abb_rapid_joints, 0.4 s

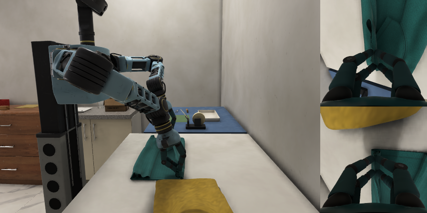R joints 86 57 -117 120 -129 60 77, 443 -208 826, 33 0 -95, -95 0 -33, 0, tips 18 -5 132, 19 11 131, -19 12 130, -19 -4 131. L joints 94 45 -115 131 57 -72 94, 395 126 882, 32 0 -95, -95 0 -32, 0, tips 19 9 131, 19 -7 132, -19 0 130, -19 16 130. Torso joints 704. Base. Camera 476 -994 1173, -11 98 -17, 99 11 -3
T_ROB_R: MoveAbsJ [86.1,56.7,-116.5,120.2,-128.6,60.0,77.4], vmax, fine, tool0;
T_ROB_R: g_MoveTo 0.0;
T_ROB_R: Set_thumb [18.5,-5.0,132.1];
T_ROB_R: Set_index [18.6,10.9,131.1];
T_ROB_R: Set_middle [-18.6,12.1,130.4];
T_ROB_R: Set_ring [-18.6,-3.6,131.2];
T_ROB_L: MoveAbsJ [93.7,44.8,-115.2,131.2,56.6,-72.0,94.4], vmax, fine, tool0;
T_ROB_L: g_MoveTo 0.0;
T_ROB_L: Set_thumb [18.5,8.8,130.9];
T_ROB_L: Set_index [18.6,-7.1,132.2];
T_ROB_L: Set_middle [-18.6,0.3,129.9];
T_ROB_L: Set_ring [-18.6,16.4,130.2];
Set_torso [703.9];
Set_base [0.0,0.0,0.0];

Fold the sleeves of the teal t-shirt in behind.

T_ROB_R: MoveAbsJ [83.1,58.3,-117.8,123.8,-139.4,59.8,84.0], vmax, fine, tool0;
T_ROB_R: Set_thumb [18.5,25.7,110.3];
T_ROB_R: Set_index [18.6,-29.8,100.3];
T_ROB_R: Set_middle [-18.6,-27.3,101.5];
T_ROB_R: Set_ring [-18.6,33.4,98.3];
T_ROB_L: MoveAbsJ [87.1,43.4,-120.3,135.1,40.3,-74.0,104.6], vmax, fine, tool0;
T_ROB_L: Set_thumb [18.5,-20.2,112.5];
T_ROB_L: Set_index [18.6,34.0,98.2];
T_ROB_L: Set_middle [-18.6,35.2,99.0];
T_ROB_L: Set_ring [-18.6,-22.0,104.8];
Set_base [0.0,-0.1,0.0];
